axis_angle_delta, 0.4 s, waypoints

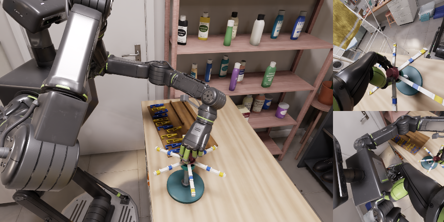R 172 -92 528, -82 1 -57, 42 68 -60, 49, tips 15 15 124, 21 79 125, 4 79 125, -12 80 122, -27 82 110. L 511 -72 186, 0 0 -100, 46 89 0, 25, tips 16 -24 124, 24 -65 125, 6 -64 125, -10 -43 56, -22 -42 51. Base. Camera 488 -596 759, -9 80 -59, 99 13 2

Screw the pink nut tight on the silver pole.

right position: -0.1 0.0 0.0; gripper: 5.0; thumb: 0.0 0.0 0.0; index: 0.0 0.0 0.0; middle: 0.0 0.0 0.0; ring: 0.0 0.0 0.0; little: 0.0 0.0 0.0
left position: 0.1 0.1 0.0; rotation: -0.01 0.00 -1.00 20.4; gripper: 1.1; thumb: 0.0 -1.6 -0.4; index: -0.1 0.7 -0.2; middle: 0.0 0.9 -0.4; ring: 0.0 0.0 0.0; little: 0.0 0.0 0.0
base: 0.0 0.0 0.0
